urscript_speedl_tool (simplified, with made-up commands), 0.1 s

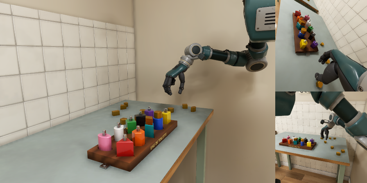R 178 186 963, 0 100 2, -95 0 -30, 39, tips 15 20 124, 23 74 125, 7 74 125, -10 40 66, -21 39 59. Base. Camera 316, 0 18 98, 100 3 0

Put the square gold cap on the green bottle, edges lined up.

speedl(in_tool([-0.179, -0.157, 0.004, -0.01, 0.01, 0.52]), a=5)
rq_move(152)
set_thumb([0.000, 0.000, 0.000])
set_index([0.000, 0.000, 0.000])
set_middle([0.000, 0.000, 0.000])
set_ring([0.000, 0.000, 0.000])
set_little([0.000, 0.000, 0.000])
set_base([0.000, 0.000, 0.00])
